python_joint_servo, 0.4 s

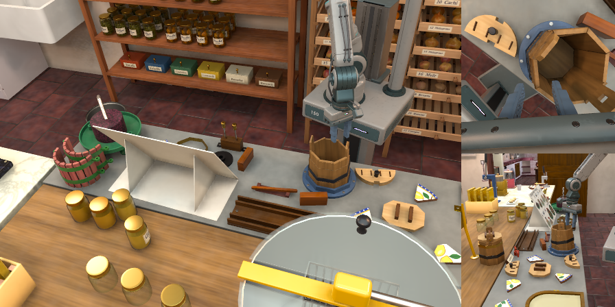R joints 42 13 71 134 -17 39 -23, 370 138 173, 3 6 -100, 89 -45 0, 40. Torso joints 571. Base. Camera 1406 584 1127, -54 -50 -68, -62 78 -8
arm.servo_j([0.738, 0.233, 1.232, 2.344, -0.294, 0.687, -0.399])
arm.gripper.move(0.040)
torso.move(0.571)
base.move(0.000, 0.000, 0.000)

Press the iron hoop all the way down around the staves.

arm.servo_j([0.539, 0.342, 1.029, 2.387, -0.477, 0.570, -0.245])
